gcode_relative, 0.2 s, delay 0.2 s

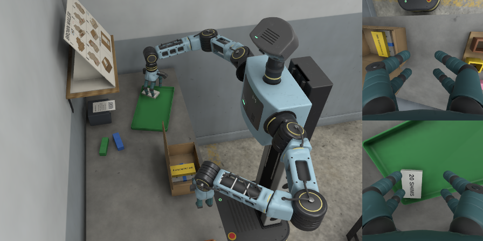R 458 -499 79, 0 1 -100, 59 81 0, 68, tips 19 -42 131, 19 42 131, -19 42 131, -19 -42 131. L 381 258 173, 0 -26 -97, 2 96 -26, 40, tips 19 27 131, 19 -28 131, -19 -28 131, -19 28 131. Base. Camera 575 890 1249, -13 -69 -72, -98 20 -1

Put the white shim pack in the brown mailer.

T1 G91 G1 X0.0 Y0.0 Z0.0 A0.0 B0.0 C0.0 S67.9
T2 G91 G1 X0.1 Y-0.4 Z0.1 A0.0 B0.0 C0.0 S39.9
